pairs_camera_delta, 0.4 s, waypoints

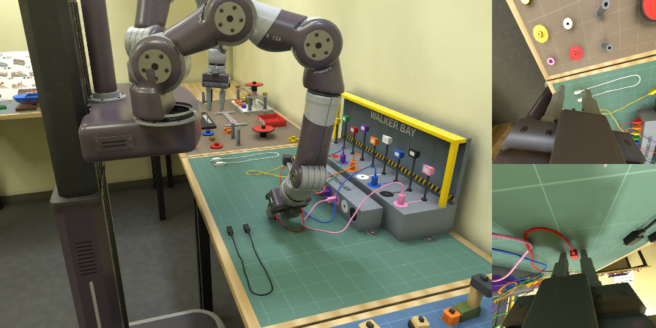R 80 127 1033, -24 45 86, -93 15 -34, 26. L -112 -212 1452, -6 94 33, 98 11 -14, 36. Base. Camera 531, -1 -92 -38

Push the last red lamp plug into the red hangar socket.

R: position x=+0 y=+2 z=+1 rotation rx=-0.1 ry=+0.3 rz=+0.0 | L: position x=+0 y=+0 z=+0 | base forward=+0 left=+0 turn_left=+0.0
